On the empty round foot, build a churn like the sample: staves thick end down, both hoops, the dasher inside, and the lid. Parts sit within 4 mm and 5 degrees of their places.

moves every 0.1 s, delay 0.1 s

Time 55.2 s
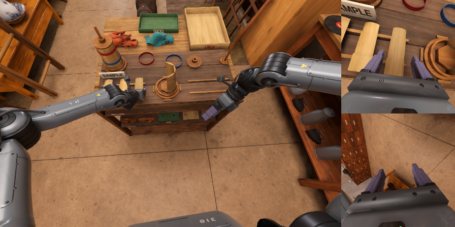C569 R543643299449580469568560543074e623548269 L452675354498574567600500503074e399583270

R517500493500504499500e514500484 L526500507500505500500e517500509 B500500523
R516500493500504500500e515505483 L526500507500505500500e517499509 B500500523
R516500493500505500500 L526500507500505500500e517500508 B500500522
R516500492500505500500 L525500505500504500500 B500500522
R515500492499504500500 L525500505500504500500 B500500521
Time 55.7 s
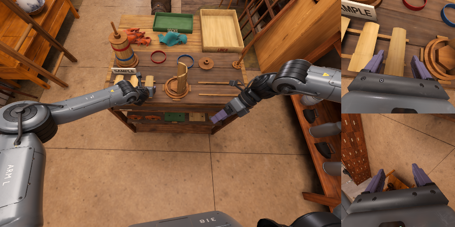C569 R552643295446580474571560537074e632550259 L467674358504574567600500494074e409584275

R514500493499504500500 L524500505500504500500 B500500521
R514500493500504500500 L523500505500504500500 B500500520
R514500492500504500500 L523500503500504500500 B500500520
R512500492500504500500 L522500502500504500500 B500500519
R511500493500503500500 L521500503500504500500 B500500518
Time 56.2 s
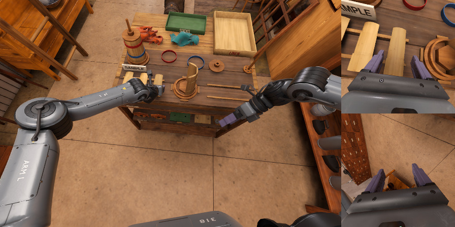C569 R560643291444580478574560530074e639556248 L480675360509575566599500487074e418585277

R512500493500503500500 L520499503500504499500 B500500517
R512500493500503500500 L519499503500503499500 B500500517
R510500493500503500500 L519500501500503500500 B500500516
R509500494500503500500 L517500501501503501500 B500500515
R509500494500503500500 L516500501501503500500 B500500514
